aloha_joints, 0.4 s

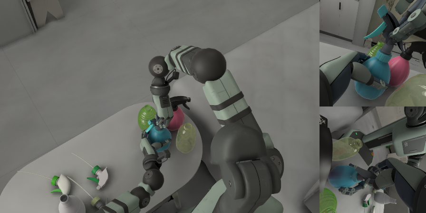R joints 132 9 -20 91 -68 -64 -129, 423 -220 598, 13 28 -95, -92 39 -1, 7, tips 13 27 104, 17 48 105, 7 46 104, -9 34 53. L joints 63 5 67 96 -31 47 -40, 428 -219 499, 9 -93 -36, -99 -10 0, 70, tips 15 5 105, 19 -75 106, 4 -80 106, -10 -83 103. Torso joints 346. Camera 42 234 1624, 35 -41 -84, -76 -65 1
[1.095, 0.096, 1.163, 1.683, -0.539, 0.820, -0.694, 0.87, 0.015, 0.005, 0.105, 0.019, -0.075, 0.106, 0.004, -0.080, 0.106, -0.010, -0.083, 0.103, 2.296, 0.153, -0.357, 1.585, -1.193, -1.125, -2.247, 0.09, 0.013, 0.027, 0.104, 0.017, 0.048, 0.105, 0.007, 0.046, 0.104, -0.009, 0.034, 0.053, 0.346]

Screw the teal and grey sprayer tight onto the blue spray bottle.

[1.090, 0.096, 1.158, 1.676, -0.536, 0.819, -0.691, 0.68, 0.012, -0.027, 0.106, 0.017, -0.053, 0.103, 0.004, -0.067, 0.105, -0.010, -0.078, 0.104, 2.349, 0.173, -0.391, 1.675, -1.144, -1.006, -2.174, 0.00, 0.019, 0.067, 0.080, 0.015, 0.026, 0.094, 0.003, 0.027, 0.093, -0.009, 0.034, 0.051, 0.346]
